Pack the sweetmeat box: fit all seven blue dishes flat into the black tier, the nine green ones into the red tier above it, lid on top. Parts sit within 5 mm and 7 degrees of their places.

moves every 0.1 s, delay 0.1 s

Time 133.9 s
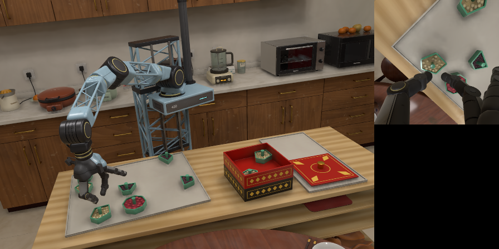C523 R402671494505599510546489588020t500478675i530625657m500521678r470625657e409579601

R498514500
hold
hold
hold
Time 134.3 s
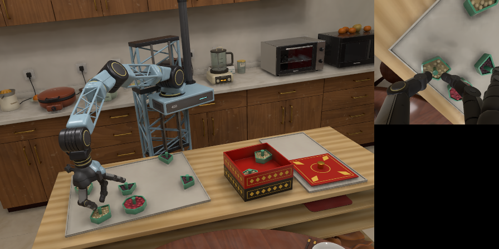C523 R401676494505599509546489588020t500478675i530625657m500521678r470625657e408583600

R501506499
R501512499
R501515499500500501500
R500513500
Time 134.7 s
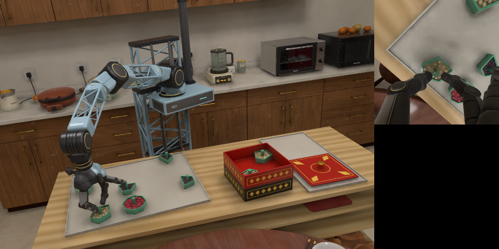C523 R401680494504599509546490588020t500478675i530625657m500521678r470625657e408584600

hold
R500502500
hold
Rt500501500m500499500
Rt500504500m500496500
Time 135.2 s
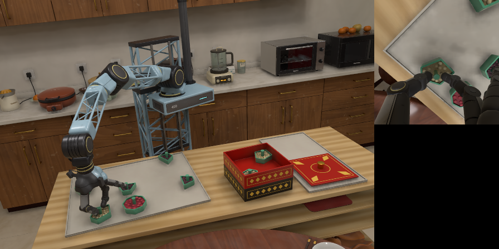C523 R401682494504600509546490588020t500478675i530625657m500521678r470625657e408586599

hold
Rt500504500m500496500
Rt500504500m500496500
Rt500504500m500496500
R500500501t500499500m500499500
Rt500502499i500499501m500496498r500499501
Rt500505498i500495504m500491496r500495504
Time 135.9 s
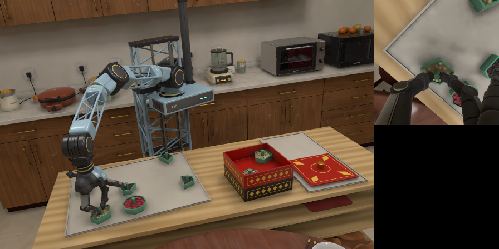C523 R401682494504600509546490588011t500481676i530625657m500516678r470625657e408586599

R500500500t500509497i500493506m500488495r500493506
Ri500493506r500493506
Ri500492506m500488496r500492506
Ri500492506r500492506
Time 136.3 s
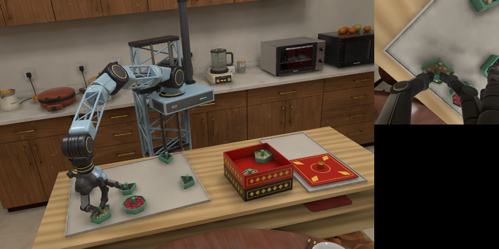C523 R401682494504600509546490588009t500483675i530618663m500515677r470618663e408586599

Ri500492506r500492506
Ri500492505m500488495r500492505
R500498500i500492505r500492505
R500488500
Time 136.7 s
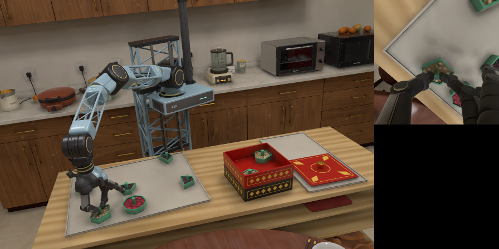C523 R401682494504600509546490588009t500483675i530608670m500515678r470608670e408586599

R501476500i500494503r500494503e498491505
R503462501500501500500e500483506
R507454502500502500500i500496502r500495502
R519452502500504500500i500495502r500495502
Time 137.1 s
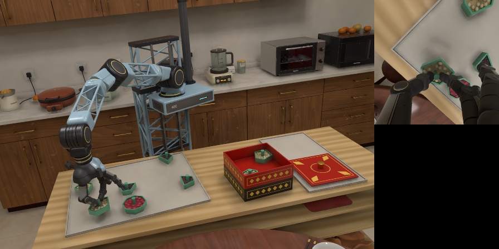C523 R401671494504600509547490588009t500483676i530601674m500515678r470601674e408581601

R531455504500507499500
R540464506500510500500i500496502r500496502
R547472508501512500500
R552481508501514499500
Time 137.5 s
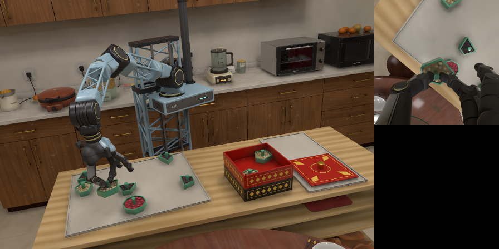C523 R415653496504600508557491582009t500483676i530596676m500515678r470596676e412567604

R553488507500514499500e513477506
R554493508500514499500e514480505
R556496508500514499500e517481503
R556498509501514500500e519483501
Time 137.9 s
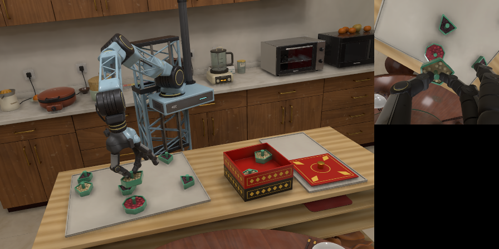C523 R439649500507600507573491567009t500483676i530596676m500515678r470595676e418555607

R555499509501514500500e520485500
R555500508500514499500e522485500
R555500508500514499500e523486500
R555499509500514499500
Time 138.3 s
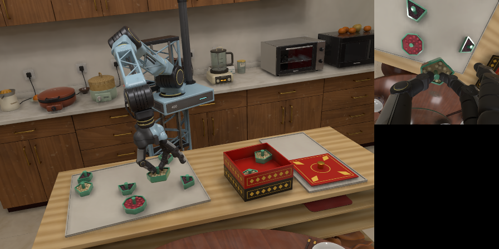C523 R465649505508600505587491548009t500483676i530596676m500515678r470595676e430546608

R555499509500514499500
R555499508500514500500
R555499508500514500500
R555500508500514499500
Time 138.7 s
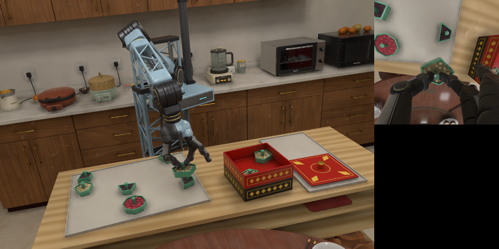C523 R486649509508600504595491530009t500483676i530596676m500515678r470595676e439542608

R555499509500514499500
R555499509500514500500e528495498
R556499508500514500500
R555499509500514500500
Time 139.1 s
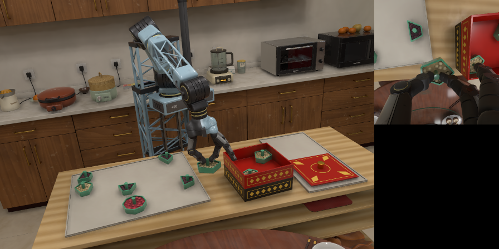C523 R510649513509600501599491509009t500483676i530596676m500515678r470595676e452539608

R555499509500514500500
R555499508500514500500
R555500508500514499500
R555500509500514499500
